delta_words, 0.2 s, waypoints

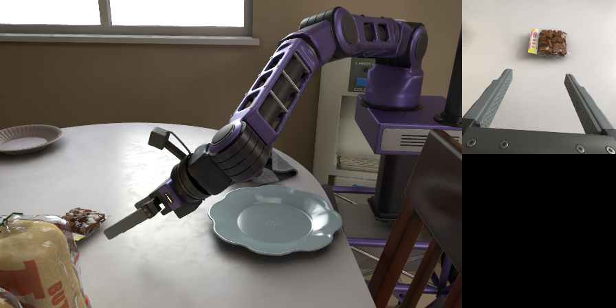R -171 372 613, -75 60 27, 34 1 94, 80. Camera 438, 0 38 92, 100 0 0

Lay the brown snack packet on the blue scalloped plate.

R left 9 away 6 tipaway 0
